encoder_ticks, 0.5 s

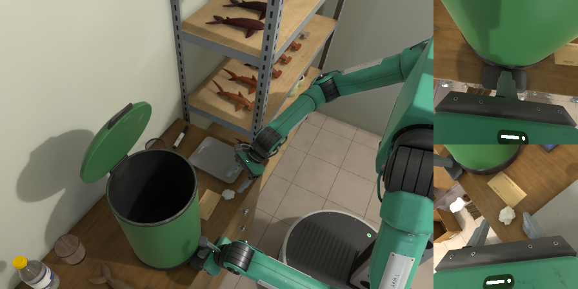R joints 49 3 -82 87 -144 58 23, 516 215 88, 29 51 -81, 87 -49 0, 70. L joints -17 28 17 107 -144 57 -9, 485 491 32, 63 0 -78, -2 -100 -1, 0. Torso joints 737. Camera 243 797 1079, 33 -54 -77, -85 -52 0
2605,2086,1117,3038,405,2709,2310,70,1857,2362,2237,3260,408,2696,1949,0,737

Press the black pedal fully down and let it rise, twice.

2599,2071,1113,2999,404,2686,2299,70,1858,2365,2235,3263,406,2711,1956,0,736
